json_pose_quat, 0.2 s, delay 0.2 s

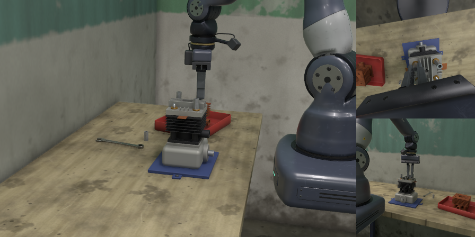R 380 -137 952, 0 -1 -100, -13 99 -1, 11. Base. Camera 203 1101 1238, 18 -94 -27, -98 -20 3
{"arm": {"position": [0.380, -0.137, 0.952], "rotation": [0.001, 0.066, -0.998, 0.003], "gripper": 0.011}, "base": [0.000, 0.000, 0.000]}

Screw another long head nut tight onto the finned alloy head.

{"arm": {"position": [0.381, -0.138, 0.952], "rotation": [-0.005, -0.354, -0.935, 0.002], "gripper": 0.000}}
